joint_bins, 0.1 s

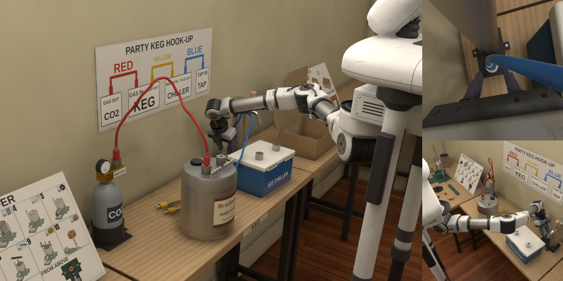R joints 43 95 -111 68 -105 82 -69, 876 -231 84, 7 -48 -87, -99 -12 -1, 44. Torso joints 676. Base. Camera -234 1215 828, 59 -72 -36, -76 -65 4

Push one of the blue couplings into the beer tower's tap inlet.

127 132 131 139 130 132 137 101 128 128 128 128
